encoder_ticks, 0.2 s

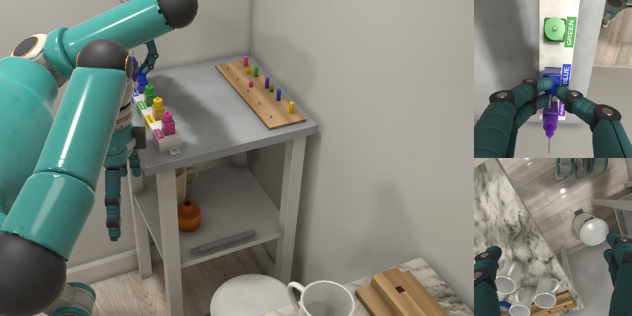R joints 134 81 -58 126 130 -106 -6, 331 -184 241, 0 0 -100, 0 100 0, 126, tips 0 -75 146, 12 74 147, -12 74 147. L joints 143 27 99 128 -112 -78 -98, 253 500 101, 1 0 -100, -91 -41 -1, 3, tips 0 11 145, 12 -8 146, -12 -9 146. Torso joints 361. Base. Camera 504 -875 847, 1 80 -60, 100 0 2
3576,2972,1392,3486,3531,844,1985,126,0,-75,146,12,74,147,-12,74,147,3677,2353,3170,3507,775,1162,939,3,0,11,145,12,-8,146,-12,-9,146,361,0,0,2048

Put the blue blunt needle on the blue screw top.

3576,2972,1392,3485,3531,844,1985,126,0,-75,146,12,74,147,-12,74,147,3677,2353,3169,3507,774,1162,939,13,0,16,146,12,-15,146,-12,-14,146,361,0,0,2048
